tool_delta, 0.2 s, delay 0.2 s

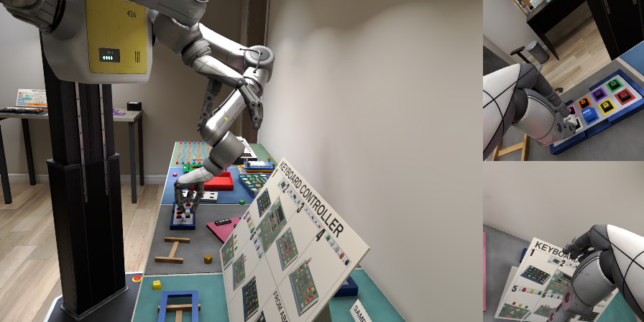R -21 125 727, 6 100 -1, 99 -6 -16, 104, tips 9 -10 133, 25 112 135, 7 113 135, -11 113 131. L -143 433 921, -6 100 0, 99 5 16, 3, tips 16 -36 135, 17 -62 136, 7 -47 73, -11 -45 65. Base. Camera 480, 2 28 96, 100 -6 0

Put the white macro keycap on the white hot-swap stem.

R500500500 L500500506500500499497t501493498i501507498m500500500r500500500 B500500500
